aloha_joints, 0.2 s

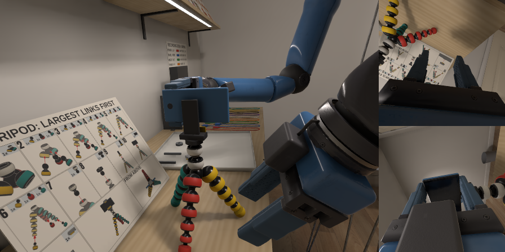R joints -16 15 81 84 -50 9, 601 113 1085, 40 92 0, 0 0 -100, 67. L joints 35 8 104 38 -98 -34, 513 354 990, 49 -41 -77, 26 91 -32, 50. Torso joints 765. Base. Camera 589 592 1167, -3 -96 -26, -100 5 -8
[0.614, 0.142, 1.821, 0.670, -1.708, -0.598, 0.53, -0.281, 0.259, 1.422, 1.474, -0.880, 0.149, 0.72, 0.765, 0.000, 0.000, 0.000]

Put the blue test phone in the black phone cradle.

[0.614, 0.141, 1.823, 0.671, -1.709, -0.598, 0.53, -0.289, 0.264, 1.412, 1.483, -0.868, 0.143, 0.61, 0.765, 0.000, 0.000, 0.000]
